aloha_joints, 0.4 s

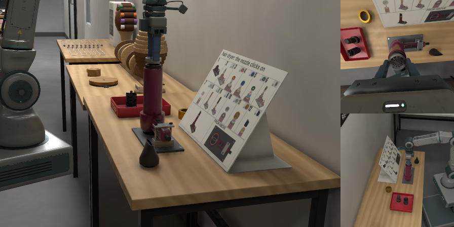R joints 10 4 -11 104 1 73 0, 442 -141 257, -1 0 -100, -36 -93 0, 48. Torso joints 423. Base. Camera -388 -1275 471, 60 75 -27, 79 -62 3
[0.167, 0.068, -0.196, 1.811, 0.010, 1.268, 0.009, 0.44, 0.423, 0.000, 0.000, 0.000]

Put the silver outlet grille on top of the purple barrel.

[0.167, 0.073, -0.196, 1.835, 0.011, 1.239, 0.008, 0.39, 0.423, 0.000, 0.000, 0.000]
